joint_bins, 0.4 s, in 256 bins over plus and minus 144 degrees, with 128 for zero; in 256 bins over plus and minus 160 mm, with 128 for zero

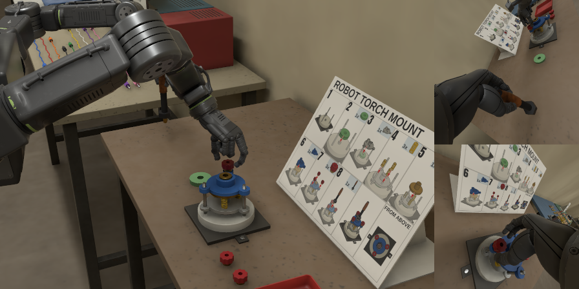R joints 115 0 -128 89 87 -77 129, 543 -15 131, 0 0 -100, 72 -70 0, 41, tips 12 12 105, 20 67 106, 5 66 106, -8 34 56, -17 33 50. L joints 102 87 -99 110 104 -58 -21, 463 361 190, 0 0 -100, -76 65 0, 15, tips 13 -24 105, 18 -53 106, 4 -50 105, -10 -45 102, -23 -46 92. Torso joints 706. Base. Camera 260 -1041 715, 22 86 -46, 97 -25 -2

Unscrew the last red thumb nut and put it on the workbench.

128 127 127 128 128 129 128 131 128 128 128 128 128 128 128 128 128 128 128 128 128 128 128 128 128 128 128 128 128 128 0 128 128 128 128 128 128 128 128 128 128 128 128 128 128 128 127 128 128 128
